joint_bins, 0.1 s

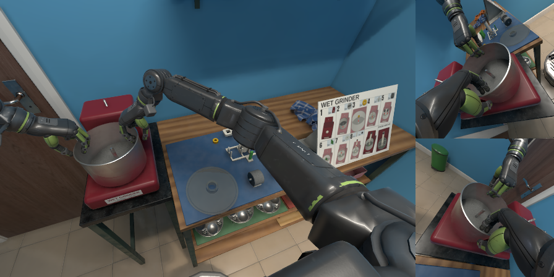R joints 77 8 -66 56 88 -69 -36, 589 45 197, 0 1 -100, 23 97 0, 22, tips 15 28 124, 24 64 125, 6 66 125, -10 41 62, -22 40 55. L joints 68 31 -40 55 84 -91 -64, 597 238 197, 1 1 -100, -20 98 1, 21, tips 15 -29 124, 24 -64 125, 6 -65 125, -10 -41 61, -22 -40 55. Torso joints 415. Base. Head -21 45. Camera 101 -27 627, 66 -25 -71, -35 -94 0

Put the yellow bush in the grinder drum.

129 128 129 128 128 127 129 58 128 127 128 128 129 128 128 130 128 128 128 128 128 127 129 130 128 128 128 128 127 129 55 128 128 128 128 128 128 128 128 128 128 128 128 128 128 128 128 128 128 128 128 128
